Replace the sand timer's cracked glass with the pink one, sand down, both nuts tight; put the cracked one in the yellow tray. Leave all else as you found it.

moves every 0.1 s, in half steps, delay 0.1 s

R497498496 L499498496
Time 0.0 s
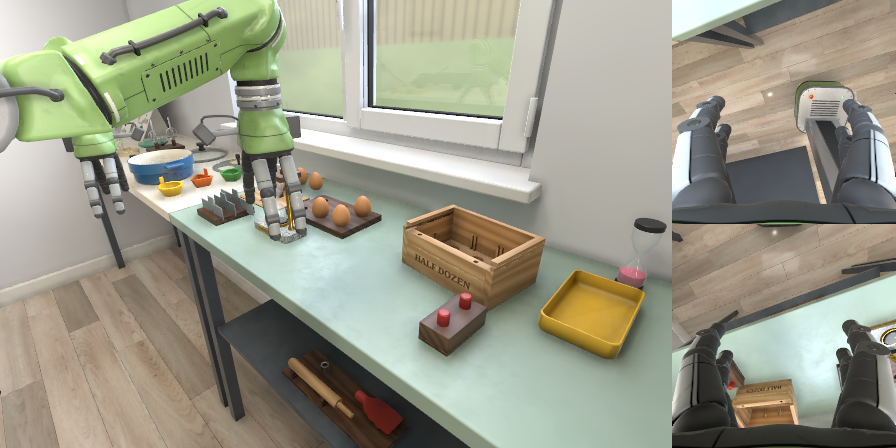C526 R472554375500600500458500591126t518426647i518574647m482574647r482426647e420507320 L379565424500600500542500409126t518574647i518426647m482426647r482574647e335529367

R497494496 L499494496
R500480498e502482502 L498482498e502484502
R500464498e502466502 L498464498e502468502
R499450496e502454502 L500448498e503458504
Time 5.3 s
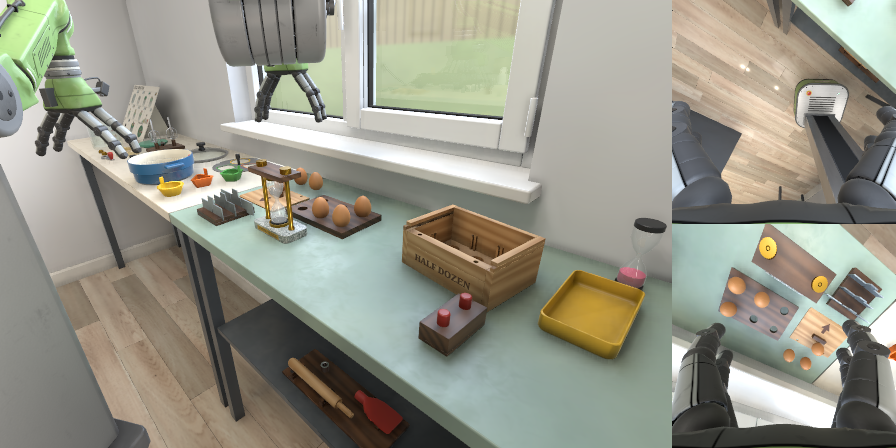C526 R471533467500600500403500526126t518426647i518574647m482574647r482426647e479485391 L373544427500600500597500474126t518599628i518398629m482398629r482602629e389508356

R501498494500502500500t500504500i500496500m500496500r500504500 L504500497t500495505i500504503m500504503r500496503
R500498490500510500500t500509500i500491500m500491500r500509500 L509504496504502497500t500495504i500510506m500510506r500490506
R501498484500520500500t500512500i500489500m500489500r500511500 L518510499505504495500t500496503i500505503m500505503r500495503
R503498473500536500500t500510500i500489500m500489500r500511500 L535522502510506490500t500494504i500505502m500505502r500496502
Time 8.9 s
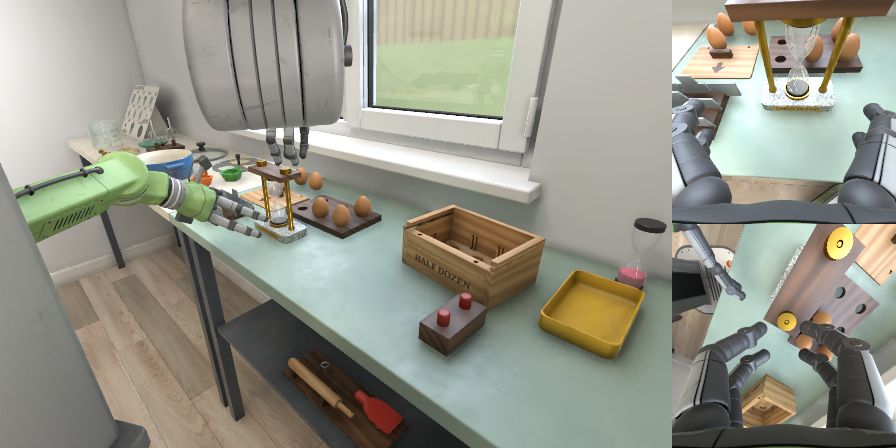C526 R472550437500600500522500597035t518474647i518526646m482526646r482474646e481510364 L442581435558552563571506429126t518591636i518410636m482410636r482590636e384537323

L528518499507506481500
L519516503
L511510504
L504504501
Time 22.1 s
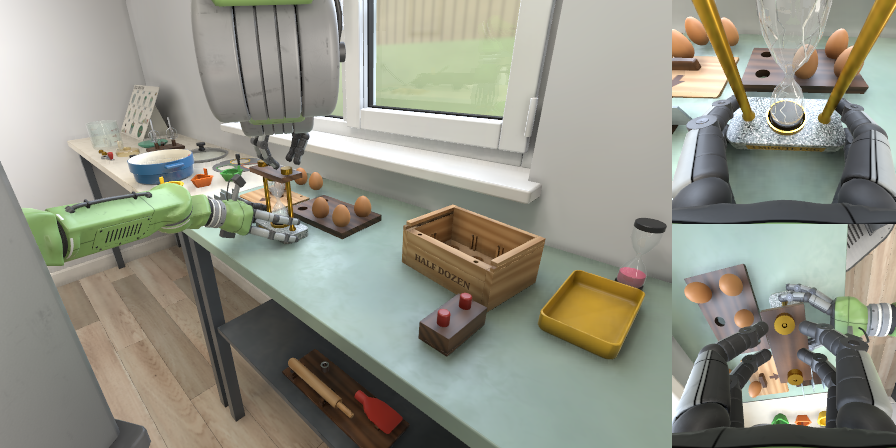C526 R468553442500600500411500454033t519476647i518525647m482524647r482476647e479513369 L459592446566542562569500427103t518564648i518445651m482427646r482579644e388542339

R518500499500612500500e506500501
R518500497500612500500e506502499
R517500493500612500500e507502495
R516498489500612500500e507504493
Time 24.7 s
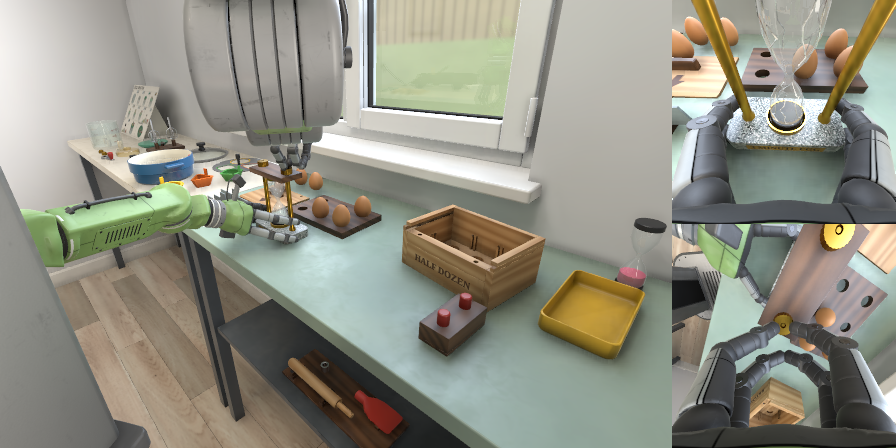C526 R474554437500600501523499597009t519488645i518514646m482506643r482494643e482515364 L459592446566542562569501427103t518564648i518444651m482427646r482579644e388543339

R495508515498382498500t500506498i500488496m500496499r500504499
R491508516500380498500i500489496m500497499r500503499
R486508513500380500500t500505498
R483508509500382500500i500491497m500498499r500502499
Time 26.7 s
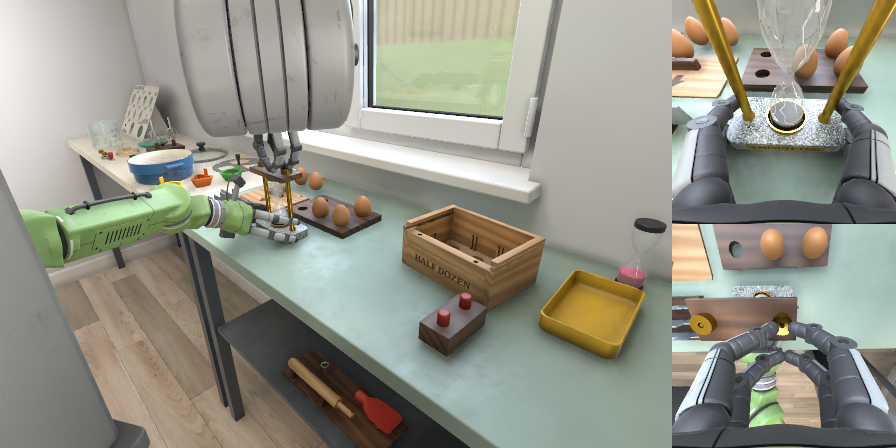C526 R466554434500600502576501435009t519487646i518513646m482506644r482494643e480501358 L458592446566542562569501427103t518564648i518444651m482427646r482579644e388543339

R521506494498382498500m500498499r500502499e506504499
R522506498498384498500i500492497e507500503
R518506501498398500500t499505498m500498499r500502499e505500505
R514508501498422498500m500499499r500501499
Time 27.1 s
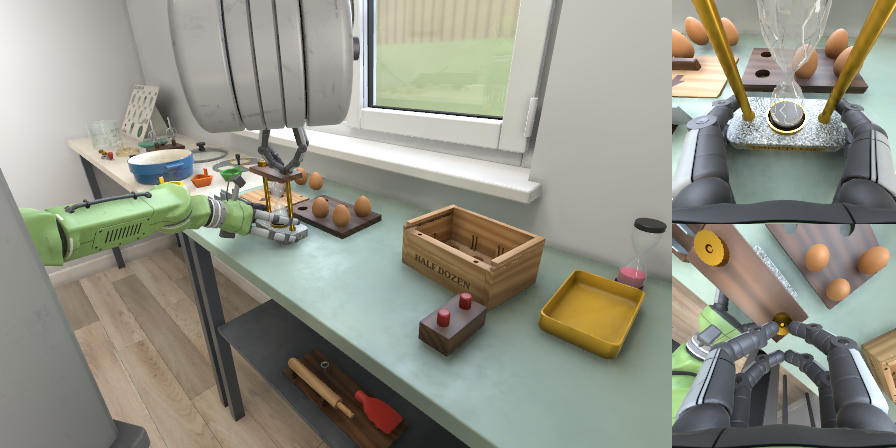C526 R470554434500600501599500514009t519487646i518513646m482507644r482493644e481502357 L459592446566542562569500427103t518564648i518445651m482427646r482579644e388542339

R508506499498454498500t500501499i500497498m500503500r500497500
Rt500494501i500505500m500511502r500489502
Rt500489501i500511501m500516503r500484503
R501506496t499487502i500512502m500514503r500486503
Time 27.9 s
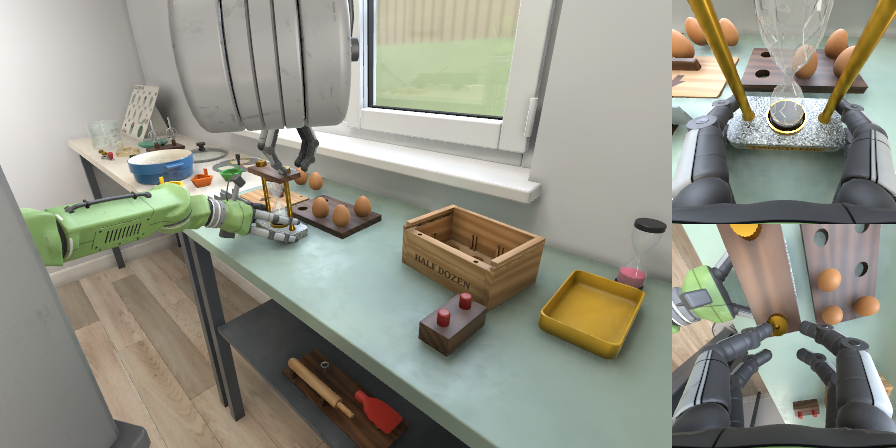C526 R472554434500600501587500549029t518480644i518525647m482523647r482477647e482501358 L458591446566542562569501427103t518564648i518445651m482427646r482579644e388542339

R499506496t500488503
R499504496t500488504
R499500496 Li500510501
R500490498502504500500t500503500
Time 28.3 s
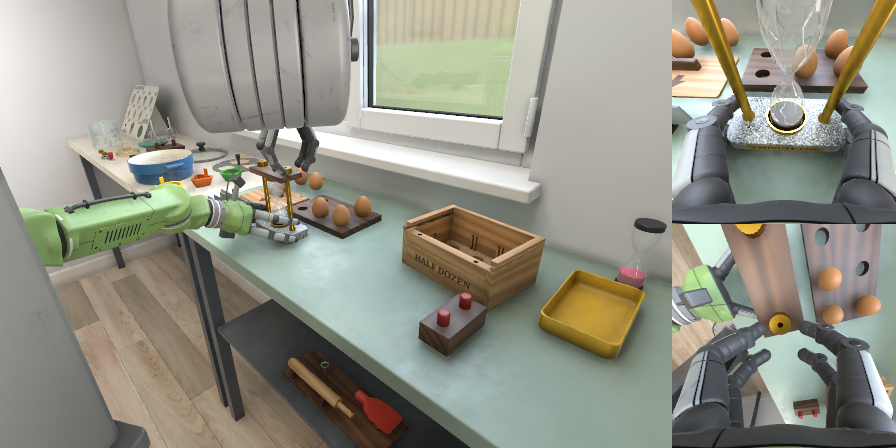C526 R472554434500600500587500549039t518470647i518525647m482525647r482475647e482501358 L458592446566542562569500427103t518564648i518445651m482427646r482579643e388542339

R495486497502526500500t500508499
R491488494500554500500t500507498
R487490494500582500500t500504499 Lr500475508
R485496495500602500500
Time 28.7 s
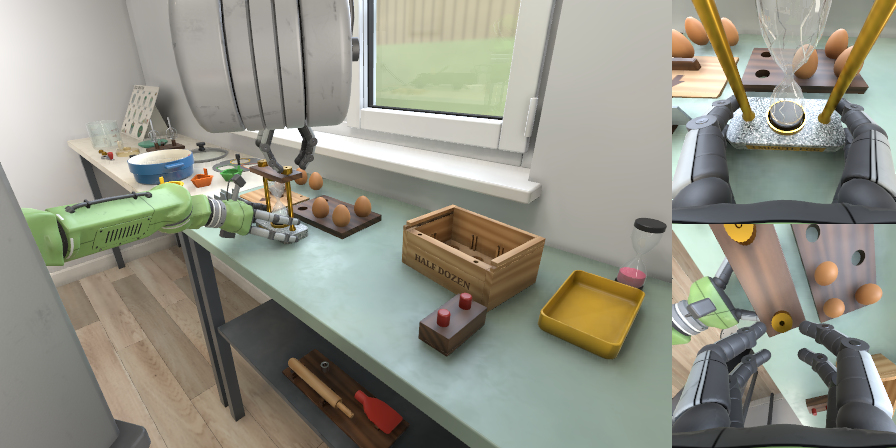C526 R471552434500600501595500531035t518474647i518525647m482525647r482475647e481502358 L459592446566542562569500427103t518564648i518444651m482427646r482579644e388542339

R482498499500610500500 Lt500500501
R482500503500612502500
R485500507500612502500 Lr500474508
R487500508500612500500 Lt500497500i500514501m500523506r500470508
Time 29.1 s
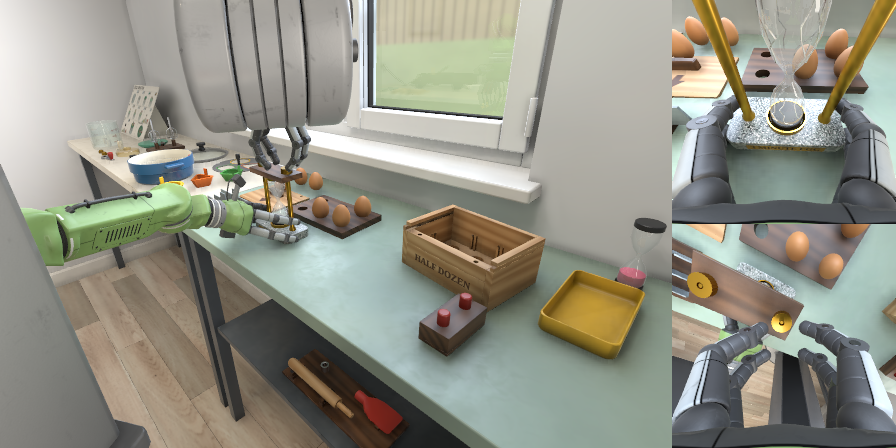C526 R468552434500600500590500456033t518475647i518525647m482525647r482475647e480506359 L459592446566542562569500427104t518564649i518445651m482427646r482579644e388542339

R490498510500612500500 Lt500494500i500518501m500527506r500467508
R490498514500612500500 Lt500494501i500519501m500528506r500466509
R495500515500612500500 Lt500496501r500467509
R499500514500612500500 Lt500498501i500517501m500525506r500469508
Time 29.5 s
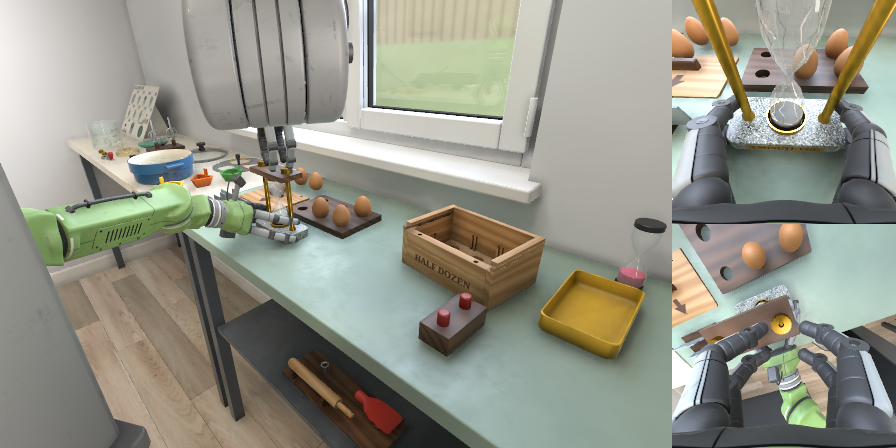C526 R465552437500600500529500404033t518475647i518525647m482525647r482475647e479509363 L459592446566542562569500427102t518562649i518445651m482427646r482579644e388542339

R502500514500610502500 Li500515501m500524506r500470508
R507500515500612502500 Lt500498500i500514501r500471508
R510500512500612500500e503506516 Lt500498500m500523505
R512498510500612500500e502500510
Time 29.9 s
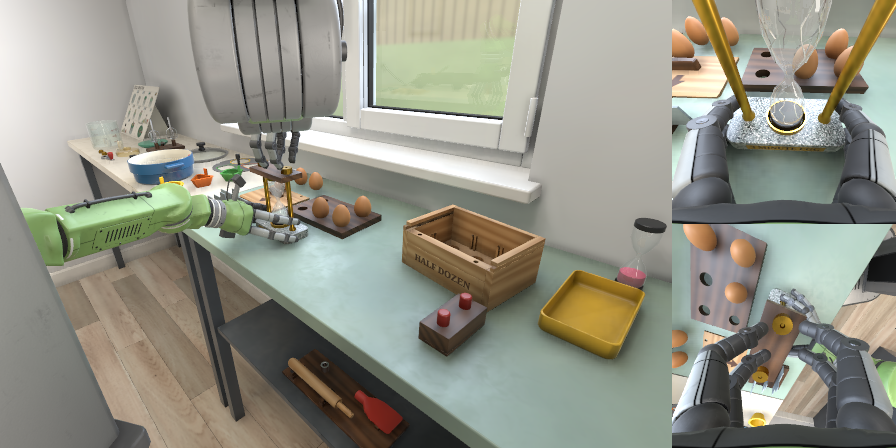C526 R466552440500600500450500413033t518475647i518525647m482525647r482475647e478512368 L459592446566542562569500427102t518563649i518445651m482427646r482579644e388542339

R516500507500612500500e505500505 Lt500499500r500472508
R517500503500612500500e505504505 Li500513501m500521505
R518498501500610500500e506502501 Li500512501m500520505r500473508
R518498497500612500500e506500499 Li500511501r500474508
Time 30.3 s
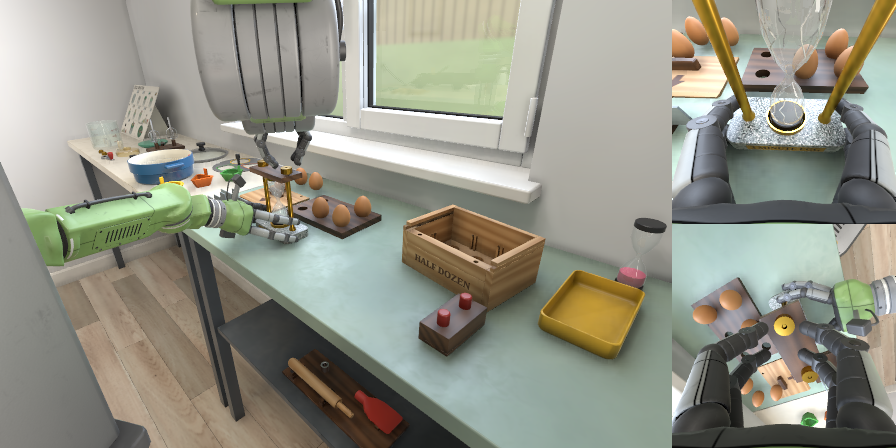C526 R469553442500600500403500477033t518475647i518525647m482525647r482475647e479513369 L459592446566542562569500427103t518563649i518445651m482427646r482579643e388543339

R517500493500612500500e507500495 Lt500500501m500519505
R515500491500612500500e507502493 Li500510501
R514500487500612500500e506504491
R511500484500612500500e506506491 Lt500497500i500514501m500523505r500471508
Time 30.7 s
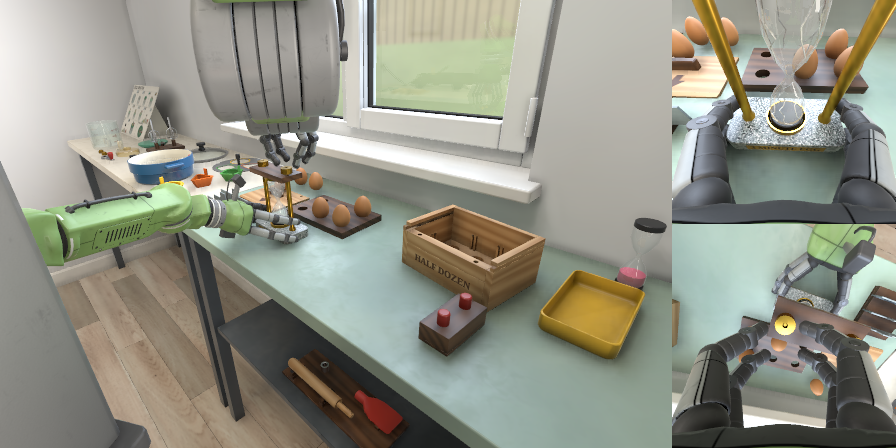C526 R472553442500600500417500555033t518475647i518525647m482525647r482475647e481513368 L459592446566542562569500427104t518564649i518445651m482427646r482579643e388542339

R509500482500612500500e506502487 Lt500494500i500518501m500527506r500467508
R507500481500612500500e503498483 Lt500494501i500520501m500528506r500465509e501498504
R501502482500612500500e501502486 Lt500496501i500519501r500467509
R497506480500608500500e500510488 Lt500497501i500517502m500525506r500469509
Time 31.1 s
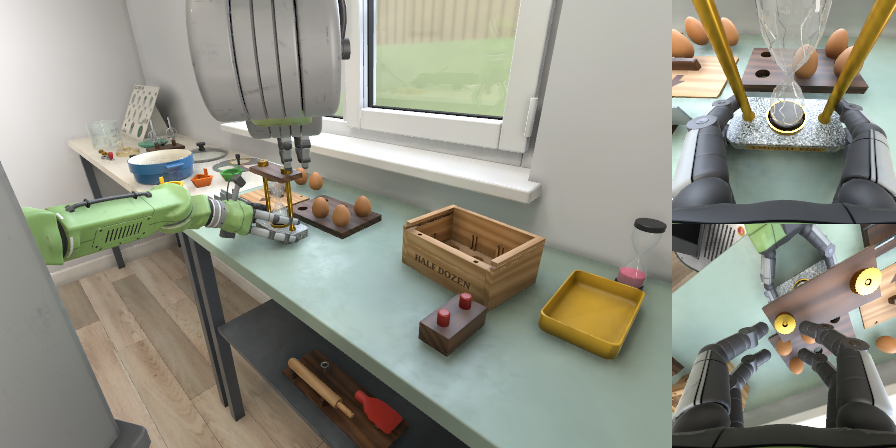C526 R474553439500600500483500599033t518475647i518525647m482525647r482475647e482513365 L459592446566542562569500427102t518563649i518445651m482427646r482579644e388542339

R495506485500594500500 Lt500498500i500515501m500524506r500470508
R496506489500574500500t500503500i500497500m500497500r500503500 Lt500498500i500514501m500523506r500471508
R497504492500542500500t500509500i500492500m500491500r500509500
Rt500503499i500496499m500495499r500505499 Lt500498500i500513501m500522505
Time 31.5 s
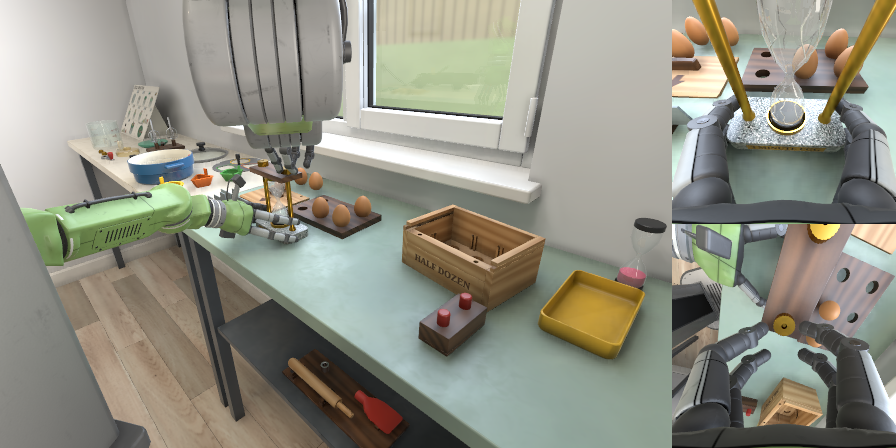C526 R473554436500600500549500587032t518476647i518524647m482524647r482476647e482516363 L458592446566542562569500427102t518563649i518445651m482428646r482579643e388542339

Rt500513495i500481493m500480493r500520493 Lt500499500i500512501m500521505r500472508
Rt500501500i500499500m500496500r500504500 Lr500473508
Rt500498501i500502501m500498501r500502501 Lt500500501i500511501m500519505r500474508
Rt500503499i500494498m500500501r500500501 Li500510501
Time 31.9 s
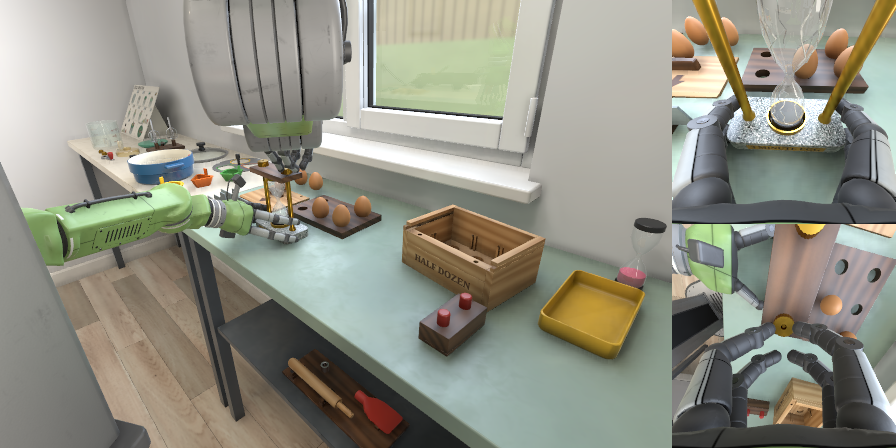C526 R473554436500600500555500584018t518483645i518517645m482510644r482490644e482517363 L459592446566542562569501427103t518563648i518445651m482427646r482579643e388542339

Rm500497498r500503498
Rt500506499i500491498m500495498r500505498 Lt500496501i500514501m500523506r500470509
Rr500503499 Lt500493501i500518501m500527506r500466509
Lt500493501i500520501m500529506r500464509
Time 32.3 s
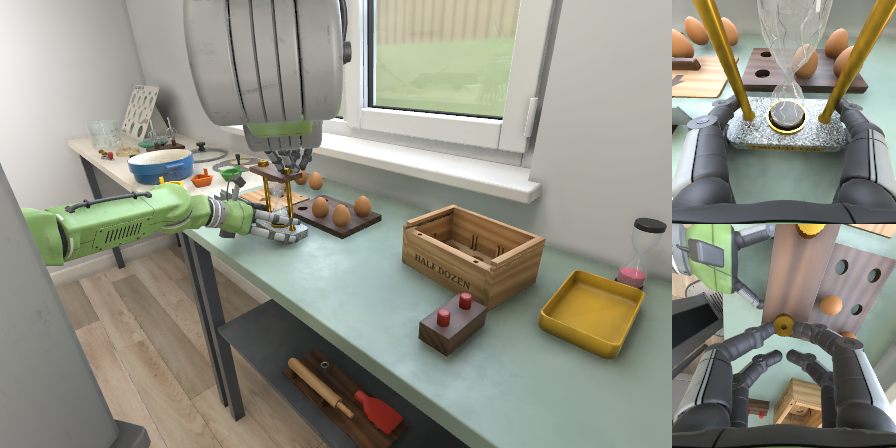C526 R473554436500600500555500584018t518483646i518517645m482509644r482491644e482517363 L459592446566542562569500427103t518564649i518445651m482427646r482579643e388542339

hold
Lt500495501m500528506r500466509
R502502498500496500500t500504498 Lt500496501i500518501m500527506r500467509
R502502502500472500500 Li500517501m500526506r500468509
R505502505500442500500 Lm500525506
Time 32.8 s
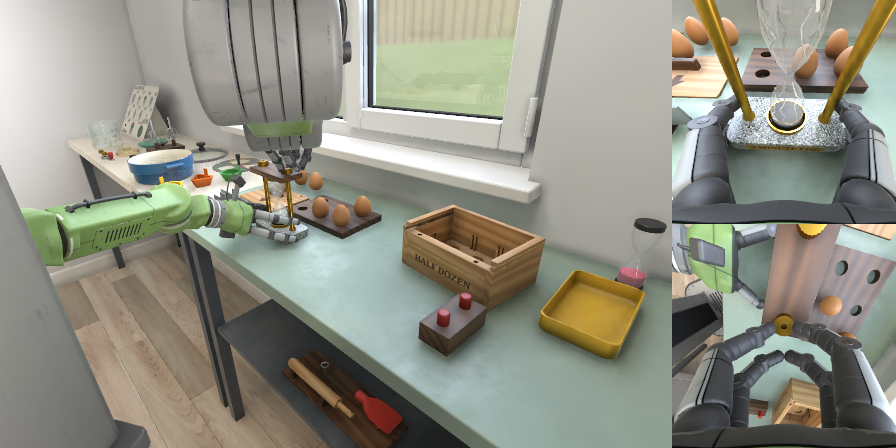C526 R473554436500600500552500585017t518484646i518517646m482508644r482492644e482517363 L459592446566542562569500427102t518563649i518445651m482427646r482579644e388542339

R504502509500412500500 Lt500497501i500516501
R502502514500392500500 Lr500469509
R499502516500384498500 Lt500497500
R497502515500380498500 Lt500496501i500517501m500526506r500468509
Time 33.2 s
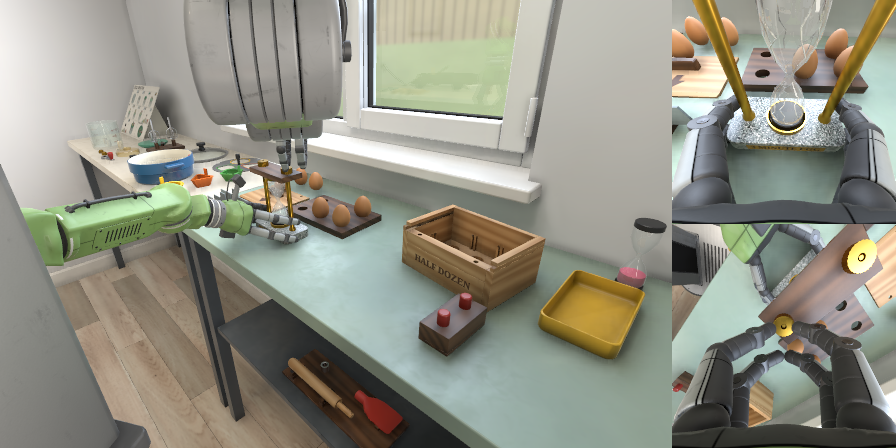C526 R474554439500600500489500599016t518484645i518516646m482508644r482492644e482514365 L458592446566542562569500427102t518563649i518445651m482427646r482579643e388542339

R492502514500380500500e497472509 Lt500495501r500467509e500502502
R488502510500380500500e495474507 Lt500496501m500525506
R485502507502380500500e493476505 Li500516501r500468509e500500502
R483502505502380500500
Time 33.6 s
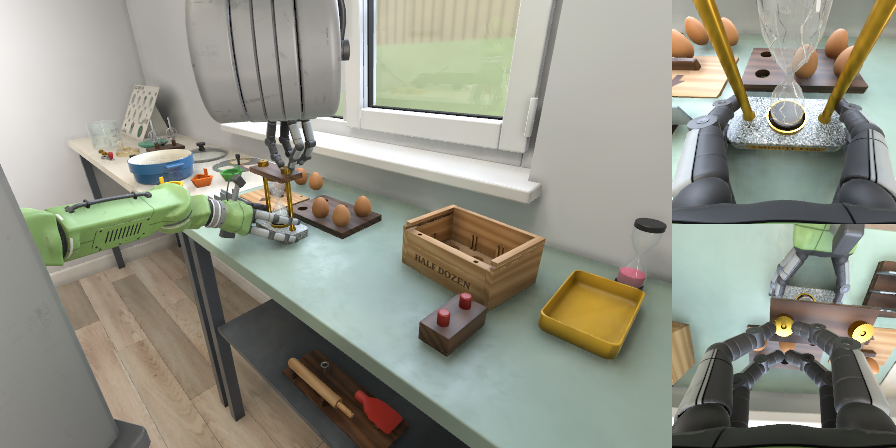C526 R472554442500600500418500557016t518484645i518516646m482508644r482492644e481508367 L458592446566542562569500427102t518563649i518445651m482428646r482579643e388542339

R482504501500380498500t500504499i500493498m500499500r500501500
R481504497500382498500
R482504491500382500500
R484504489500380500500
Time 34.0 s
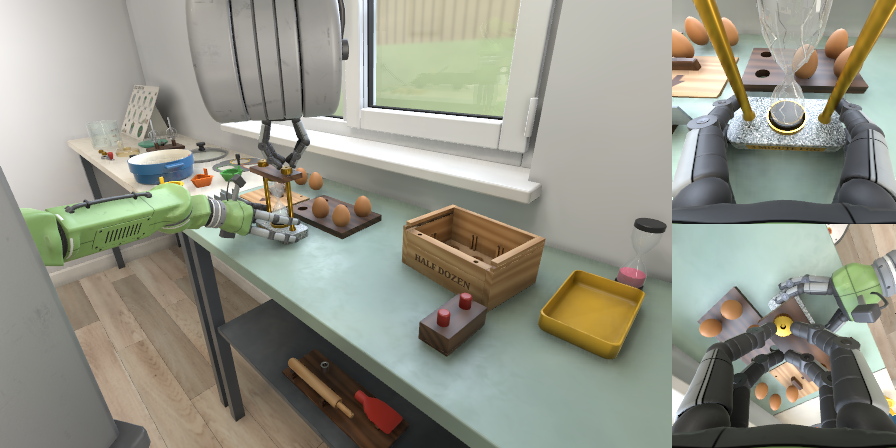C526 R468554443500600500403500475014t518485645i518515645m482507644r482492644e480504368 L459592446566542562569500427102t518563649i518445651m482428646r482579643e388542339

R487504484502380500500
R489504482502380500500t500505499i500492498m500497499r500503499e499482482 Le500502502
R492504479500380500500t500506498i500491497m500496498r500504498
R496506478500380500500t500506498i500490497m500495498r500506498
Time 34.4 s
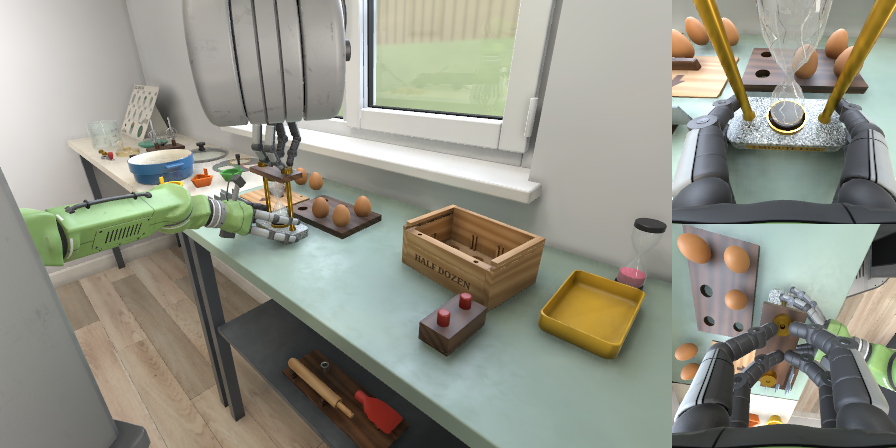C526 R465554440500600501456501410010t518487645i518513645m482507644r482493644e479500365 L459592446566542563569500427102t518563649i518445651m482428646r482579643e388542339

R500506478500380500500t500506498i500489496m500494497r500507497e503500481
R504506479500380500500t500507497i500488495m500493497r500507497e503508483
R509506480500382500500t500508497i500487494m500492496r500508496e505516485
R511506482500380500500t500509497i500486494m500490496r500509496e506516487
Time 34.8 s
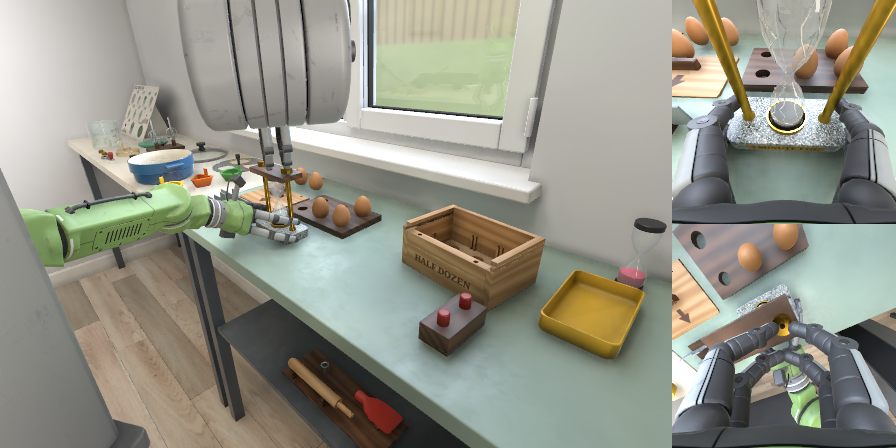C526 R465554436500600501539501408009t519487645i518513645m482506643r482494643e479499361 L458592446566542563569500427102t518563649i518445651m482427646r482579644e388543339

R513506483498380498500t500510496i500484493m500489495r500510495e506510489
R516506485498380498500t500511496i500483493m500488495r500512495e506508491
R519506491498380500500i500482492m500488494r500512494e507512495 Le500496500
R519506495498384500500t500510496i500484493m500490495r500511495e508508497
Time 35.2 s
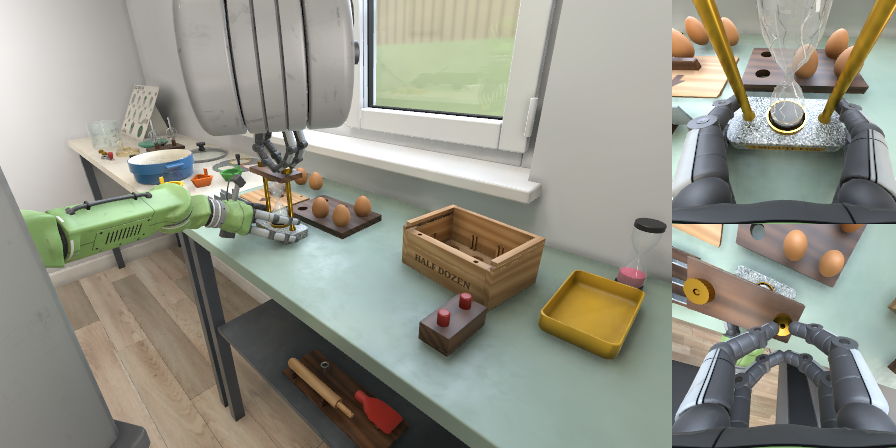C526 R468554434500600501595500470009t519488645i518513645m482505643r482494643e480501358 L458592446566542562569500427102t518563649i518445651m482427646r482579644e388543339

R518506497498400500500t500508497i500485494m500491496r500509496e506504501
R514506498500422498500i500486494m500492496r500508496e504502501 Lm500525506
R508506497500454498500t500503499i500492497m500498499r500502499
Rt500494501i500503500m500510502r500490502
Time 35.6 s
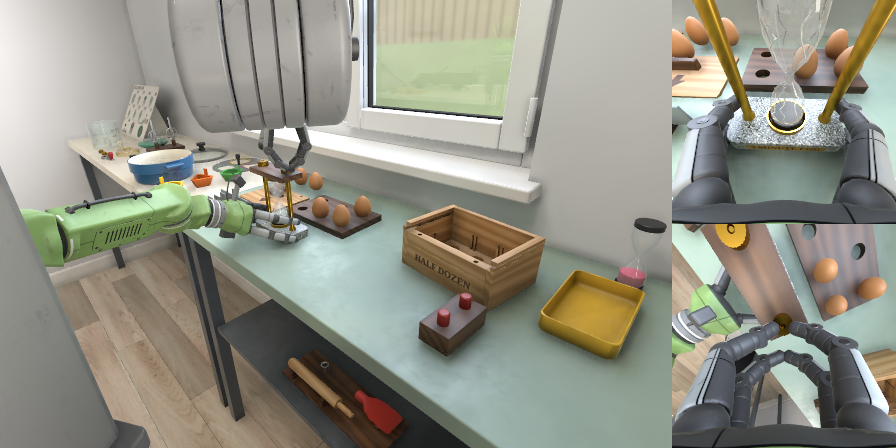C526 R471554434500600501594500534009t519488645i518513645m482506643r482494644e481502358 L458592446566542562569500427102t518563649i518445651m482427646r482579644e388543339

R501506496498496500500t500488502i500510501m500518503r500483503
Rt499487502i500512502m500517503r500483503
Rt499486502i500511501
Rt500486502i500505500
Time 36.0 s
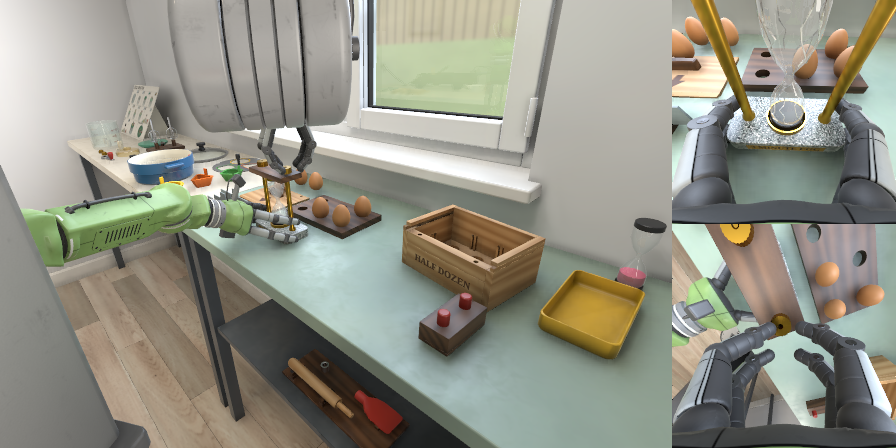C526 R472554434499600501593500537023t518483644i518522647m482522646r482478647e482502358 L458592446566542562569500427102t518563649i518445651m482427646r482579644e388543339

Rt500489502i500501500
Rt500500501 Lm500524506
R500496498t500504500
R500494498
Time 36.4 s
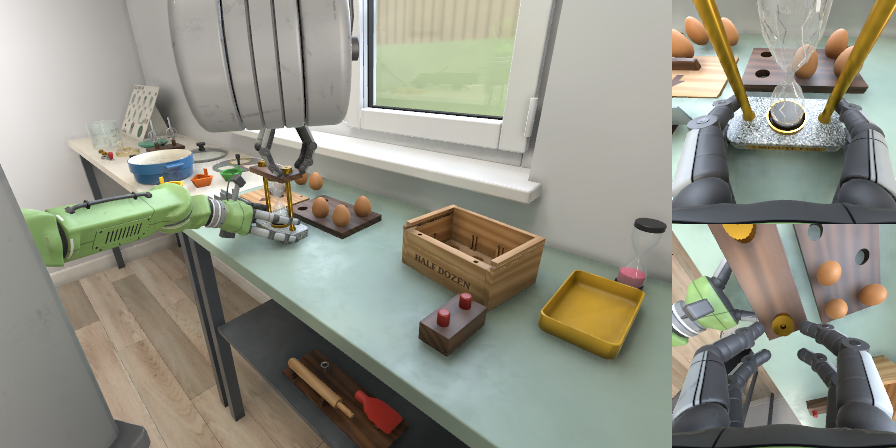C526 R471555434500600500593500537036t518472647i518525647m482524647r482475647e482502358 L459592446566542562569500427102t518563649i518445651m482427646r482579644e388543339

R502492498
R500490498500504500500
R495488497500526500500
R491488495500552500500 Lr500467509
